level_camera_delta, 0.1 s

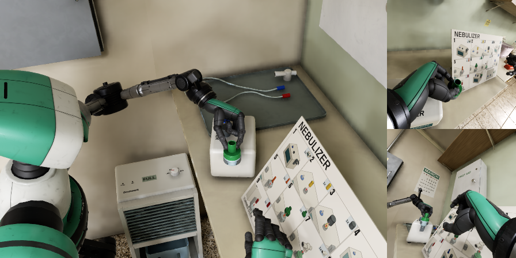R 77 675 497, -7 26 96, 27 -92 27, 29, tips 15 17 124, 15 77 125, 6 44 74, -10 40 66, -21 39 60. L 56 705 781, 3 63 -78, -100 3 -1, 6, tips 20 -31 124, 16 -59 125, 7 -45 63, -10 -43 56, -22 -42 51. Base. Camera 867, -4 64 77, 100 7 0

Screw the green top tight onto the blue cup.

R501500500500500500499t500500500i500500500m500500501r500501500l500500500 L499511497502522502494t499467485i505530485m500500500r500500500l500500500 B500500500
